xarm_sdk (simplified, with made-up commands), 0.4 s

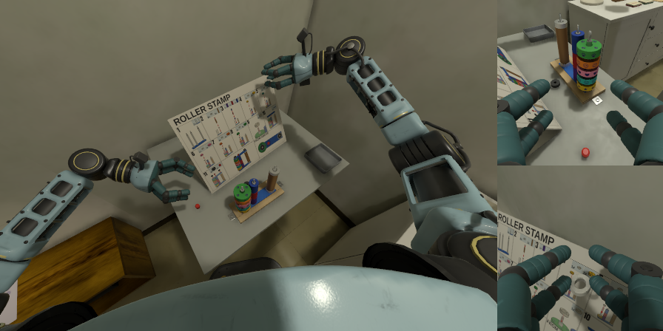R 648 -162 314, 40 85 -35, 90 -43 0, 17, tips 19 -16 131, 19 16 131, -19 17 131, -19 -17 131. L 381 127 166, -14 -90 -41, -99 15 0, 59, tips 19 38 131, 19 -38 131, -19 -38 131, -19 37 131. Base. Head -9 55. Camera 124 -11 588, 56 -9 -82, -16 -99 0
right.set_servo_cartesian([647.6, -161.5, 313.9, 179.2, -69.7, 65.5])
right.set_gripper_position(127)
right.move_thumb(18.5, -16.5, 131.0)
right.move_index(18.6, 16.4, 131.4)
right.move_middle(-18.6, 17.3, 131.3)
right.move_ring(-18.6, -17.0, 131.2)
left.set_servo_cartesian([380.6, 127.3, 165.5, 179.8, -66.1, -98.7])
left.set_gripper_position(452)
left.move_thumb(18.6, 37.7, 131.0)
left.move_index(18.6, -37.8, 131.3)
left.move_middle(-18.6, -37.8, 130.7)
left.move_ring(-18.6, 37.4, 130.7)
base.move(0.0, 0.0, 0.0)
head.move(-9.2, 55.4)

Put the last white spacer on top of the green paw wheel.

right.set_servo_cartesian([574.8, -126.3, 296.0, 180.3, -69.8, 85.9])
right.set_gripper_position(128)
right.move_thumb(18.5, -17.2, 130.9)
right.move_index(18.6, 16.9, 130.9)
right.move_middle(-18.6, 10.4, 128.3)
right.move_ring(-18.6, -10.1, 129.2)
left.set_servo_cartesian([380.5, 127.2, 165.5, 179.8, -66.1, -98.7])
left.set_gripper_position(455)
left.move_thumb(18.6, 37.4, 131.0)
left.move_index(18.6, -37.6, 131.3)
left.move_middle(-18.6, -38.1, 130.8)
left.move_ring(-18.6, 37.7, 130.7)
base.move(0.1, 0.0, 0.0)
head.move(-9.2, 55.3)
